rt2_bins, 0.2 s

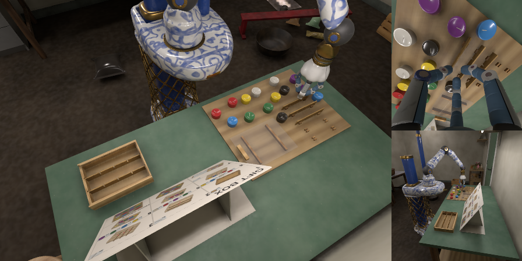R 436 307 861, 1 -1 -100, 100 0 1, 20, tips 0 -18 147, 15 9 146, -16 9 146. Base. Camera 749 -318 1511, -46 25 -85, 47 88 0

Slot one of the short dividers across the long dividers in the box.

0 127 128 117 128 128 128 218 128 128 128 128 128 128 128 128 128 128 128 128
